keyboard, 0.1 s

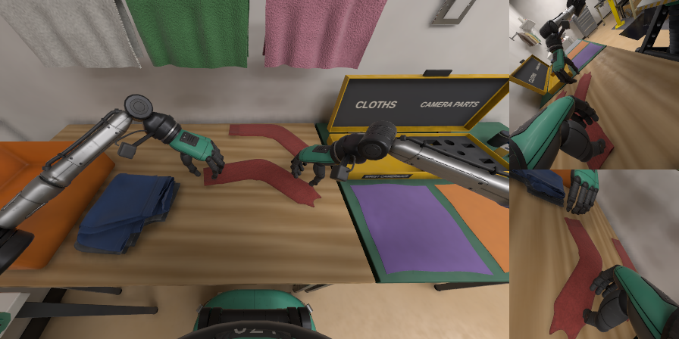R 151 411 310, 1 100 -2, -73 2 68, 35, tips 15 22 124, 21 72 125, 4 71 126, -13 72 121, -27 74 109. L -143 389 309, 3 100 0, -99 3 11, 35, tips 15 -22 124, 21 -71 125, 4 -73 125, -13 -71 122, -28 -74 109. Base. Head 0 41. Camera 465, 0 77 64, 100 0 0

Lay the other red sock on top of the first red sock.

R> d2 r1 w4 x1 L> d2 w9 q3 x9 thumb -1 10 2 index 1 -5 1 middle 0 -2 0
